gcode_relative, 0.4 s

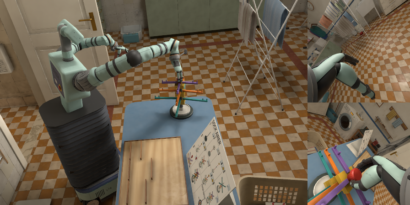R 565 -434 262, -1 0 -100, -43 -90 0, 29, tips 12 20 104, 20 62 105, 5 60 105. L 505 242 150, 0 0 -100, -100 0 0, 81, tips 13 10 103, 18 -89 104, 3 -90 105. Base. Camera -260 -1679 1256, 36 71 -61, 85 -52 -10

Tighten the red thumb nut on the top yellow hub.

T1 G91 G1 X0.8 Y-0.8 Z0.5 A-0.1 B-0.3 C4.4 S32.8
T1 M100 (thumb) -4.1 -13.8 2.4
T1 M100 (index) 1.5 10.8 1.7
T1 M100 (middle) -0.2 8.6 2.0
T2 G91 G1 X0.3 Y0.1 Z-0.2
